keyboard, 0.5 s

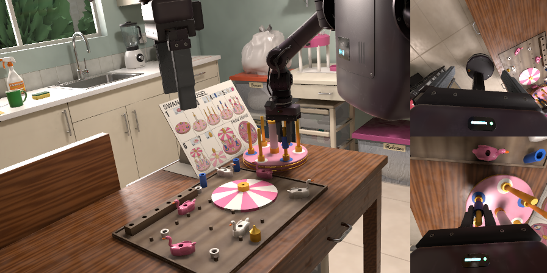R 220 479 1333, 0 100 0, -84 0 54, 22. L -51 108 542, 0 100 0, -26 0 96, 110. Base. Camera 586, -4 31 95, 99 13 0

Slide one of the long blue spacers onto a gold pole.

R> f25 s1 x22
